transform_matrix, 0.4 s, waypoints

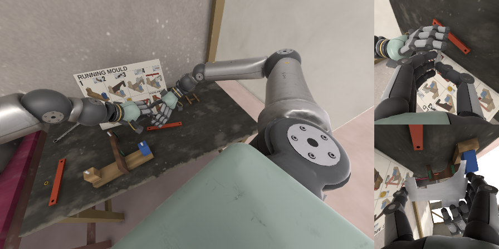R 542 -183 131, 12 86 -50, -97 21 13, 118, tips 0 -70 146, 23 66 148, 0 66 147, -23 66 147. L 519 -149 176, 24 -66 -71, 16 75 -64, 0, tips 0 5 140, 23 -8 144, 0 -9 144, -23 -8 143. Base. Camera 113 -49 588, 48 -39 -79, -63 -78 0
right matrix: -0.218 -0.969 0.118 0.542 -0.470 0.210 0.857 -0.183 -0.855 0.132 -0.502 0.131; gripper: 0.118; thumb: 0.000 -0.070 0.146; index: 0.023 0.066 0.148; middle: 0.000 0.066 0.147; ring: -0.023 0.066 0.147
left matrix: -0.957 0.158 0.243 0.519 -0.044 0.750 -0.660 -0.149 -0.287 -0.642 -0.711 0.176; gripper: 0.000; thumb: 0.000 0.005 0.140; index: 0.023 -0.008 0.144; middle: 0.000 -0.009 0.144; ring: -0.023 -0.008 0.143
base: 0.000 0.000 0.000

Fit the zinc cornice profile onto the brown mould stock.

right matrix: -0.218 -0.969 0.118 0.542 -0.470 0.210 0.857 -0.183 -0.855 0.132 -0.501 0.131; gripper: 0.103; thumb: 0.000 -0.056 0.149; index: 0.023 0.058 0.150; middle: 0.000 0.058 0.149; ring: -0.023 0.059 0.149
left matrix: -0.957 0.158 0.243 0.520 -0.044 0.749 -0.661 -0.153 -0.287 -0.643 -0.710 0.173; gripper: 0.017; thumb: 0.000 0.018 0.145; index: 0.023 -0.015 0.146; middle: 0.000 -0.016 0.147; ring: -0.023 -0.015 0.146
